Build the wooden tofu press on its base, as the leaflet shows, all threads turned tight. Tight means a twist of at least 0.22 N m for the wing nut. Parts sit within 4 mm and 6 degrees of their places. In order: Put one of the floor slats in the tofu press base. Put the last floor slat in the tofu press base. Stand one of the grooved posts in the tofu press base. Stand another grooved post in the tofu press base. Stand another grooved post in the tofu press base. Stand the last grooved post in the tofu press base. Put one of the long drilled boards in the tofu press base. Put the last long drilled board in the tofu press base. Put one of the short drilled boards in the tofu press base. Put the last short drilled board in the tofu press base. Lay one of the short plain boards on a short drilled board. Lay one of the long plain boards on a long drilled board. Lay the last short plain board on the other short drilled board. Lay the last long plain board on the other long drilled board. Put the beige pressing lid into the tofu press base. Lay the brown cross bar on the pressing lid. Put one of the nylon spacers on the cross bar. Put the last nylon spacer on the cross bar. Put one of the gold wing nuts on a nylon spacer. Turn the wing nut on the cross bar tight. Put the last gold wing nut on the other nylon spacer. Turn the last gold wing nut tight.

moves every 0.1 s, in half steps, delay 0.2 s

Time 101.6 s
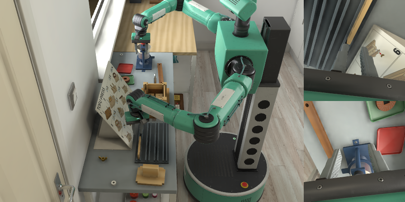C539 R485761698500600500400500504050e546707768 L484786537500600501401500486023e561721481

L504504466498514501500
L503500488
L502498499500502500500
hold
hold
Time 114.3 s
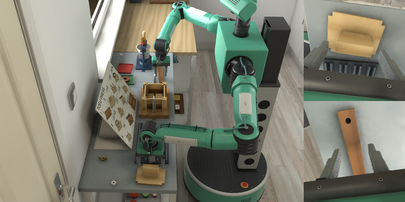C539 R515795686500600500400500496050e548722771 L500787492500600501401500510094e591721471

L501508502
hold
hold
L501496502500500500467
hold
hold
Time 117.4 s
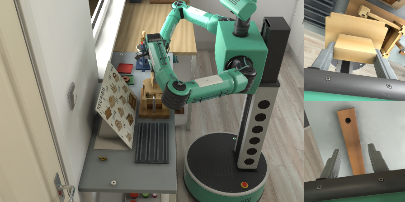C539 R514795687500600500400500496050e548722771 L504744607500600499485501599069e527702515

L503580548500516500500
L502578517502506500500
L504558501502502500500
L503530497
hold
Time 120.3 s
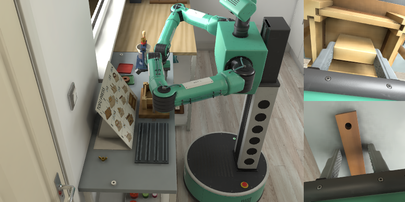C539 R515803686500600501400500496050e547726770 L505781623501600499503501600069e516720531

hold
hold
hold
R503498497
hold
hold
hold
R500498500500500500471 L502500499500500500510
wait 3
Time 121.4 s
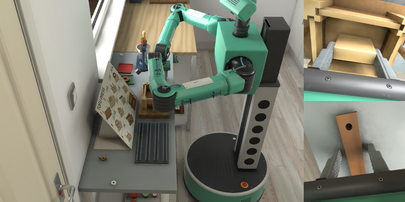C539 R515803686500600501400500496044e547726769 L505782623501600499503501600073e516720531

L502488500
L502470500
R502488499500500500490 L500442490
R502470499e500480502 L498410475500496500500e512452474
R504440493 L499408444500490500500e526450451
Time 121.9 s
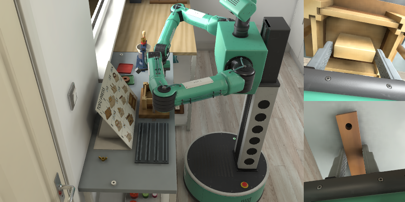C539 R515803686500600500400500496029e547726769 L505779623501600499503501600079e516719531

R507408481 L495436408500484500500e543472422
R514398458502502500500 L493474381500480500463e561494399
R523404431 L492500371500478500500e569510399
R528422408500502500500 L490514370500478500500e574518405
R532444391500504500500 L489518372500480500500e582516408
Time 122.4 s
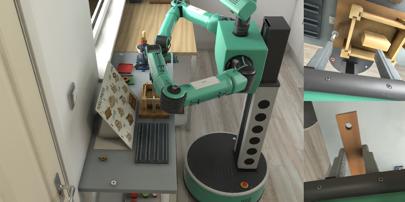C539 R516785682499600500400499496029e545717768 L503761604501600499492501600076e526710514

R528460383 L487520374500480500500
R514464380498502500500 L481520372498478500500
R496466378498504500500e439478385 L474518375498478501500
R479468380e448478381 L470518378500478502500
R461468386500504500500e459482385 L463516378500478500500
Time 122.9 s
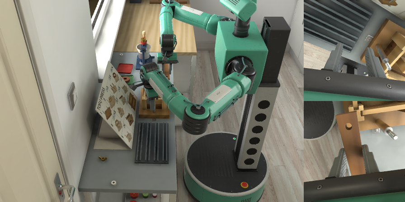C539 R522770652500600501400500499029e527708744 L499766569501600500472500596042e548715490

R448468391e469488390 L459516379498480500500
R443470396498502501500e478490396 L454516384498480501500
R441474404498502501500 L449516387498480501500
R452488425498502501500 L444516388500480502500
R473514459 L440516389500480502500
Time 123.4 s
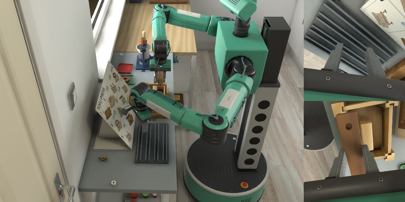C539 R509761618501600501400501502029e515703707 L487772532501600500452500587042e564718480

R490522489 L440514391498480501500e483500510
R497512503 L437512394498482501500e470498515
L435514392498482501500e460502521
L437522392500480502500
L444542406500482502500
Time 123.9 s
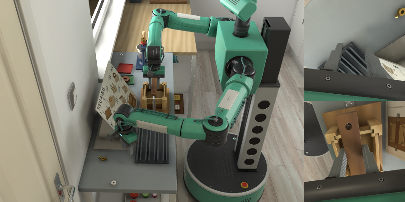C539 R504763609500600500400500503029e514705701 L472777504501600501438500578042e562719481

L459572433498488501500
L474578463498494501500
L489562487
L498536501
L501512506
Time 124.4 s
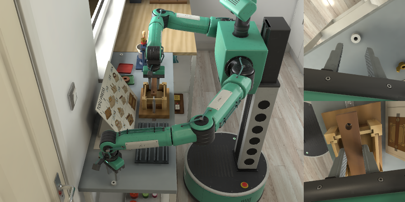C539 R503763609500600500400500503029e514705701 L459793481501600501428500569042e551726488

hold
hold
hold
hold
hold
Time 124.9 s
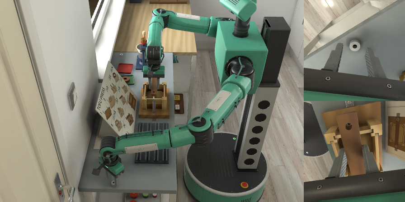C539 R503763609500600500400500503029e514705701 L458797481501600500428500569042e551727488

R503498503 L503494505
R503498505 L502494507
hold
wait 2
R504506501502500500500 L501510502
R503514503504500501500 L501522502
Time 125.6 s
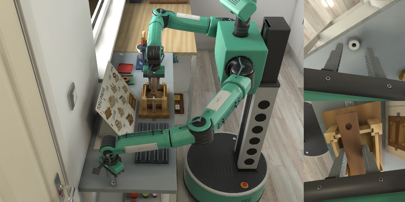C539 R504763610500600500400500503029e514705702 L458796482500600500428500569042e551727488

R501516502 L502526500
R501516502 L502522500e492508508
R501526502 L503512503498498501500e488504505
R501534502 Le491500504
R503534503 L504498501500500500500
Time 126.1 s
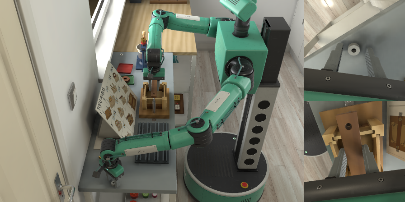C539 R504767610500600502400500503029e514706701 L458802482501600501428500569042e550729489

R503526503
R502512500 L502496500
hold
hold
hold
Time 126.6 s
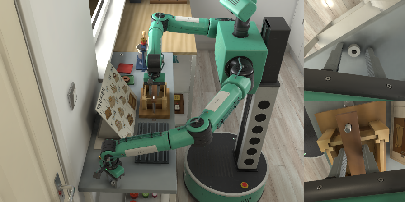C539 R504775610500600501400500503029e514711701 L458803482500600500427500569042e550728489

R501498502500500500515 L501496502500500500471
hold
hold
hold
hold
hold
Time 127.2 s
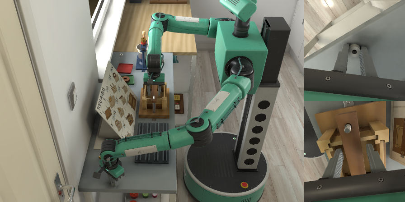C539 R504775610500600501400500503044e514711701 L458803482501600500427500569021e550728489

R503490503 L503488505500500500490
R503474505 L504470509
R494460523498504500500 L515458532
R481454555496510501500 L530454573500498500500
R471466586494516501497 L541454602
R464490607492520500500 L546454616500496500500e522482485
R459506613492520500500 L548458618e517482490
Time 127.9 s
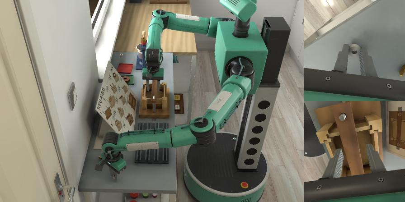C539 R502768615500600500400500507044e515707707 L461796489500600500427500568021e554725486

R458510615493520502500 L548460618500496498500e505488497
R459512613493520502500 L548460618e496488501
R459510613491522502500 L548460618500498498500
R458508615491522502500 L548458618500496498500
R458508615493520502500e548512581 L547458620
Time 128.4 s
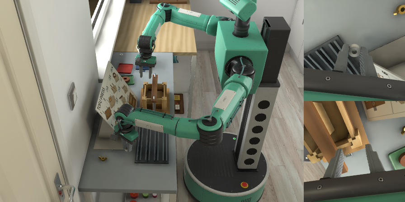C539 R490768645498600492403500525041e523710737 L474784521500600499425500566021e559721483

R459510613493520504500e550510574 L546460618502498500500
R457510613493522504500e553514570 L546460618502496500500
R456510615493522504500e550514559 L548460618500496498500
R456508615493520504500 L546460618
R458508615493520504500 L546460618500498498500e442480546
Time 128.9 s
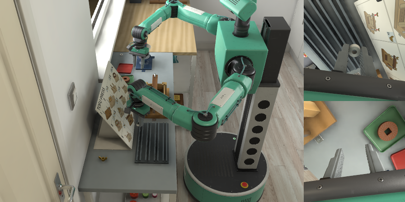C539 R479771677493599485411500545041e537714760 L486774552499600499423500563021e553718487

R459508613495520505500 L548460616500496498500e437472557
R457508613495522505500 L547460614500496500500
R457510613494522507500 L543464611502496500500
R457510613494522507500 L535482586
R457508613494520507500 L521510548
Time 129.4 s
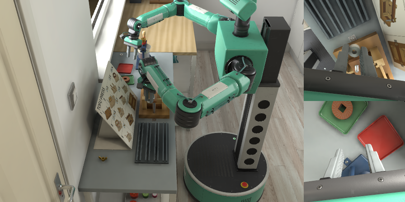C539 R466774708486597481421500561041e550717772 L499763584500600498421501561021e537712500

R457506611494520507500 L510522517500500498500
R457506611494522507500
R457510611496522507500 L502502499
R459518612496520507500e495508497
R465540594496518507500
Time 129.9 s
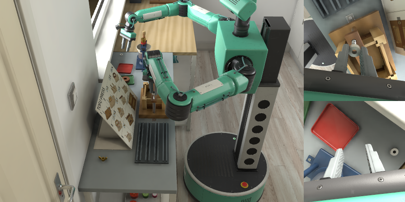C539 R454777740476595479435501576041e557721778 L504764597500600499420501560021e530712508

R474566568499514506500
R485576538499508504500
R495558513
R500532498
hold
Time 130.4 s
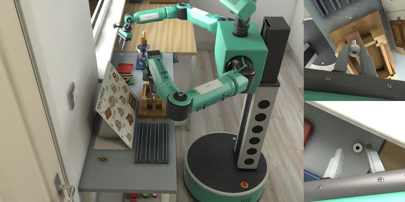C539 R446791763468593480447500585041e556727776 L504764597500600499420501560021e530712508

hold
hold
hold
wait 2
R501496496 L501500494
R501496494
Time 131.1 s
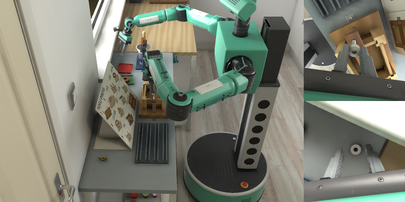C539 R446795763468593480447500585041e555729776 L504764597500600499420501560021e530712508

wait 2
L502500499
hold
R501506502 L502504499
R501518504 L504512499501500502500
R501526502 L504518499
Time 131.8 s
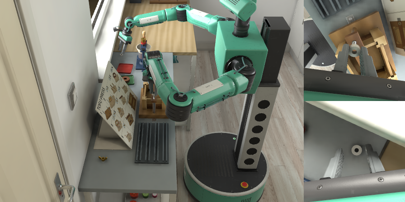C539 R446795763468593480447500585041e555729776 L504764596500600499420501560021e530712508

R502526500 L503520497e500506498
R502516499 L500522498e498506501
L502524499e498514501
L502518499e498510501
hold
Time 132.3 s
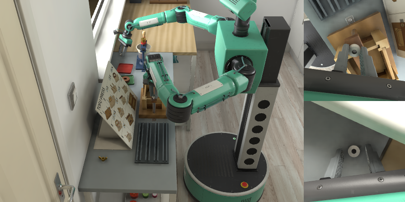C539 R445801764468593480447500585041e554731775 L504769596499600499420500560021e530714507

hold
L502500499
R500498498500500500472 L502500499500500500515
hold
R502496499 L502500499
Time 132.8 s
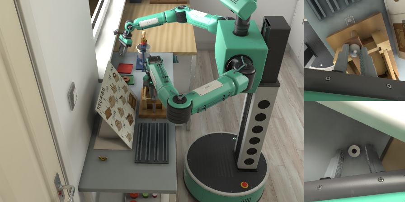C539 R446801764468593480447500585041e554731775 L504771596499600499420500560021e530715507

hold
hold
R502484499500500500492 L499486496502498500500
R502466499 L496468491502494500500
R506436483 L478458464502480499503
R511412462 L451458431505460497500
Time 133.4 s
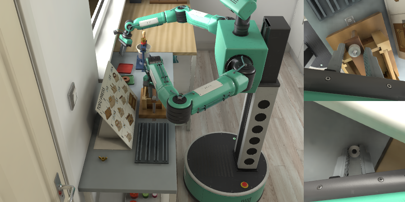C539 R445800764468593480447500585019e555731775 L504771596499600500420500560036e531715507

R517414428502498499500 L434462406507446496500
R524436399500496498500 L428464398507440498500e543492457
R528456383500496500500 L425464400506438499500e537490466
R530466382 L427464402506438499500e528492476
R535468379498496500500 L425464400508438500500e525494479
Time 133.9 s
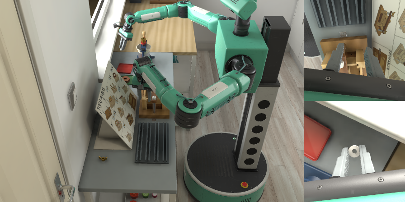C539 R449782749469593480446500584019e557723777 L490760578501600505403500525039e540712497

R539468380 L426464398508440502500e518496486
R545468381500496500500 L425462400508440502500e510496492
R552470385500496500500 L425464400505438503500e500494500
R559472391 L423464399505438505500e492488506
R564472394498496500500 L423464401505440505500e491484510
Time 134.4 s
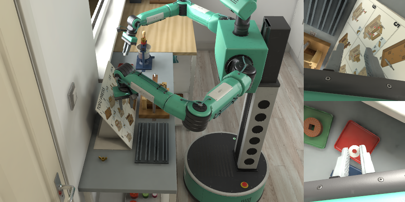C539 R458773716469593479443499582019e555719776 L469751550497599512406501467039e547710491

R571472394 L423480401505440505500
R574474396e473484477 L425506402504442507500
R577474401500496500500e470476472 L442552424502454507500
R580476404 L466596455501472504500
R582476405 L484622482500486502500
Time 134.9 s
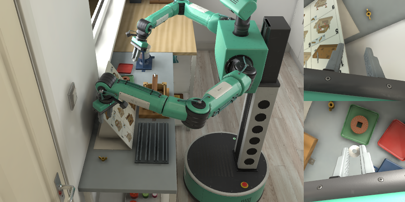C539 R476766686469593478441500581019e549715772 L447745523485598512439501421039e545708493

R582476405499498498500 L497628497
R580476408500496498500 L501626502e495546503
R577480411500496500500 L503620503e497544505
R557498435 L503594503e492538508
R530520468 L501564502e494528509
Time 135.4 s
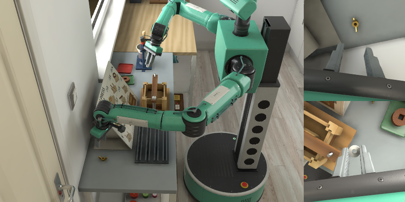C539 R497760659470593478439500579019e539709761 L442777516483598511451501413039e544720493

R510522492 L501530502e494514507
R504512501 L503506505e495504505
hold
hold
L502498500
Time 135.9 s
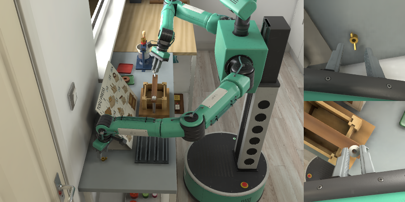C539 R505763650471593477439500579019e533709754 L442793516482598511450501413039e544726494

R501498502
hold
R502500507 L501496506
hold
hold
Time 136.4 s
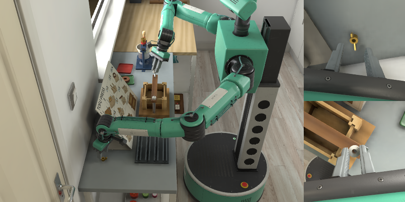C539 R505763650471593477438500579019e533709754 L442793516482598511451501413039e544726494

R501498502
hold
hold
R502504500 L503504503
R504512501 L503516503
R504518501 L504528501
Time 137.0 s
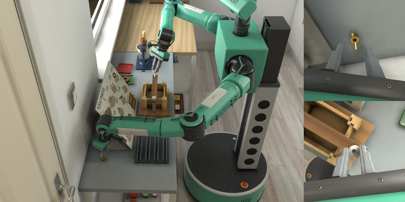C539 R505763650471593477438500579019e533710755 L442793517482598511451501413039e543726494

R501520502 L504536501
R501524502 L501532502
R501524502 L501522502
R501516502e499504498 L502510500
hold
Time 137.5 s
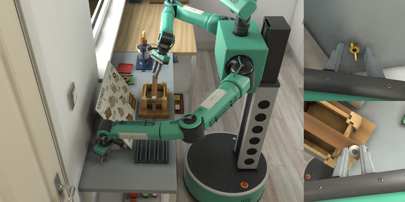C539 R505769650471593477438500579019e533712755 L442801517482598511450501413039e543729495

hold
hold
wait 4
R501498502500500500516 L501496502500502500471
hold
hold
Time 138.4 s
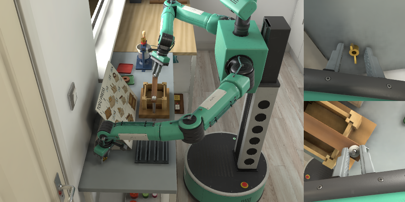C539 R505770650471593477438500579023e533713755 L442802517482598511450501413038e543730495

R504498501
R504492501 L504488501
R502478500 L504472501498500501493
R485464503500502500500 L502444500
R456456504500504500500 L501408502500500500500e499466498
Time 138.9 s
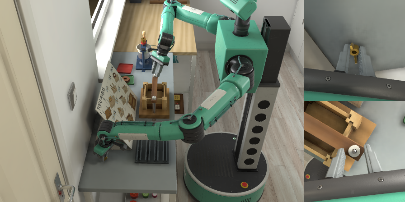C539 R505769650471593477438500579035e533712755 L442801517482598511450500414016e543730495

R426464507500508500503 L501384504e496454499
R403484510500510500500 L501374502e498454500
R390504511500512500500 L507372506e498456501
R387512510500514502500 L514372511500504500500e498456501
R387512510500516502500 L531386526500512500500e507460496
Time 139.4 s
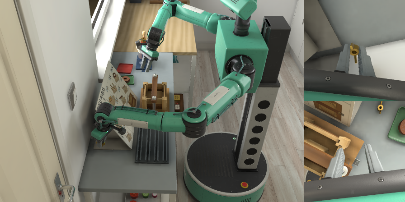C539 R486762652470593479444500583038e532709752 L442773517482598510450500413016e544720493

R389514510500520502500 L560414549500522500500
R403534512500522502500 L584448569500532500500
R431570512500522502500 L596482579500536498500
R458594511500520502500 L601504586500540498500
R482602506500512502500e488544481 L599514592500542498500e527508482
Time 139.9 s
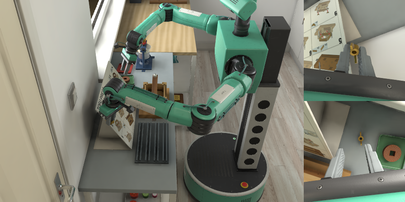C539 R457769655467593485459500591038e525713743 L457751529484598513435499424016e551711488

R497588503e495538488 L595518593500542498500e517500490
R501560502 L590518598500544498500
R504534501 L584518604500548498500
R502512500 L576520611500550498500
R502502500 L570522613500550500500
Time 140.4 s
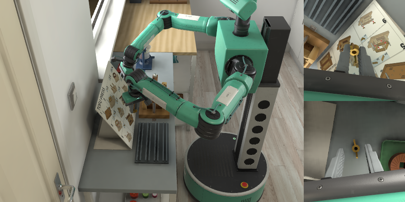C539 R453791656465593487466500594038e523724739 L482755553491598518410499456016e558713483

L565522616502552500500e448504535
L558520617502554499500e438502545
L549518614500552498500e429502555
L538516598500544500500e436506555
L527512568500530500500e455504541
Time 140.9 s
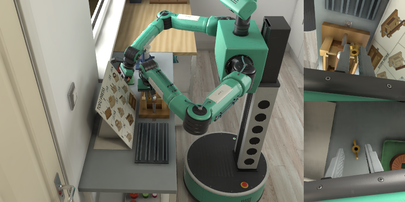C539 R453792656465593487466500594038e523724739 L499761583501598520400500504016e547714491

L517506539502518500500
L508500516
L503498505500502500500
hold
hold
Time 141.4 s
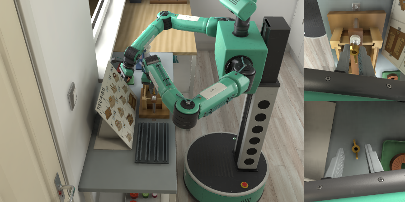C539 R453792656465593487466500594038e523725739 L504763596505598519403500524016e537714500

hold
hold
L502498499
R502498499
L502500500
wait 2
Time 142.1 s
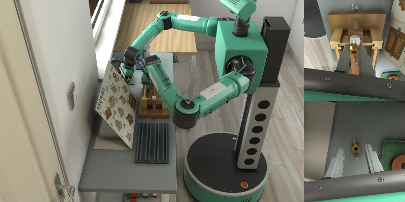C539 R453792655465593487466500594038e523725739 L504763596505598519403500524016e537714500

R501508502 L501504502
R501518504 L501510502
R501530504 L501512502
R501536502 L502512500
R504532501 L502512500
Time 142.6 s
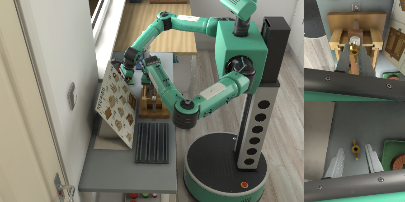C539 R453794656465593487466500594038e523726739 L504765597505598519403500524016e537715500

R504524501 L502510500500504500500
R501512502 L504504501500524500500
L504504501500548500500
L504506501500568500500
L504506501500580500500e477502525
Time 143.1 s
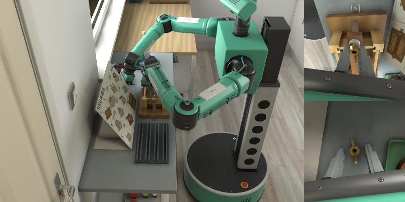C539 R453802656465593487466500594038e523730738 L504767596506598519405500531016e536716500

R502498500 L504506501500584500500
L504506501500586500500
L504506501500586500500
L504506501500582500500
L504506501500564500500e482502524
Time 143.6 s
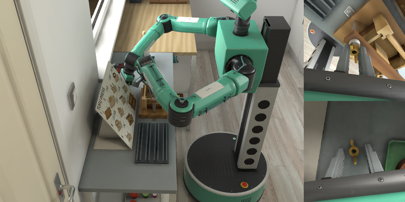C539 R453802656465593487466500594038e523730738 L504767596518598509450501586016e531717506

R502496500500502500500 L506506501500542500500
R502498500 L506506499500522500500
L506506499500508500500
hold
hold
